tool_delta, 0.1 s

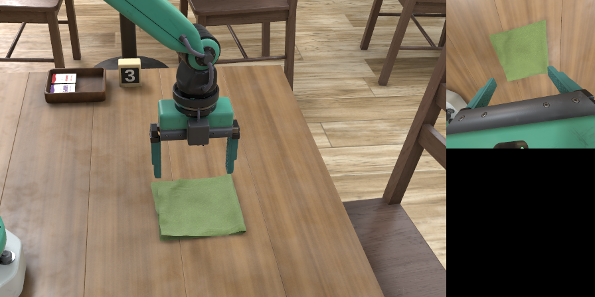R -18 613 751, 0 100 0, 99 0 16, 108. Camera 721, 3 61 79, 100 -5 0

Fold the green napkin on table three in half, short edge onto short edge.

R502498502500500499500
